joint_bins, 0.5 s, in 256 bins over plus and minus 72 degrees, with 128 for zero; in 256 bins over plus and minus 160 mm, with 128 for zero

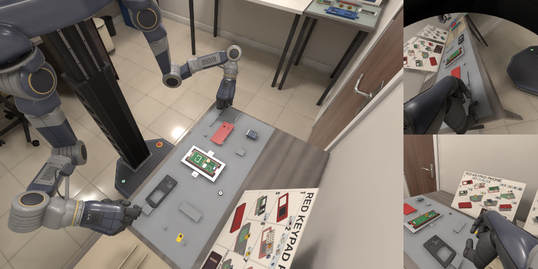R joints 71 15 -33 107 64 -95 -22, 420 -266 137, 7 53 -85, 95 22 21, 5, tips 18 33 106, 18 61 108, 7 44 74, -9 40 66, -21 39 59. L joints 55 15 -18 93 44 -114 -99, 367 314 19, 7 2 -100, -23 97 0, 6, tips 17 -32 106, 18 -63 108, 6 -44 74, -10 -40 66, -22 -40 59. Torso joints 614. Base. Camera 685 -276 736, -34 45 -82, 81 58 -2

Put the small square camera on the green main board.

128 128 128 128 128 128 128 12 128 128 128 128 128 128 128 128 128 128 128 128 128 128 128 129 126 128 124 126 132 123 17 128 128 128 128 128 128 128 128 128 128 128 128 128 128 128 128 128 128 128
